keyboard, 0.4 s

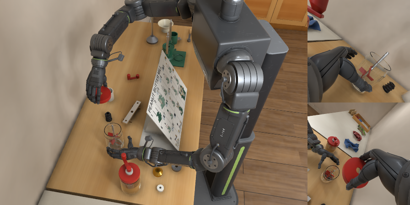R -210 842 798, 0 100 0, -26 0 -97, 79, tips 14 -6 105, 17 86 105, 3 86 106, -11 83 102, -23 81 89. L -154 1090 725, -54 25 80, 83 0 56, 81, tips 12 14 101, 17 -95 100, 3 -97 101, -11 -97 98, -23 -92 83. Base. Camera 1972, 0 75 66, 100 0 0

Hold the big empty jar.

R> x15 thumb -2 0 0 L> a20 f11 w29 thumb 0 14 -4 index 0 -5 -1 middle 0 -2 0
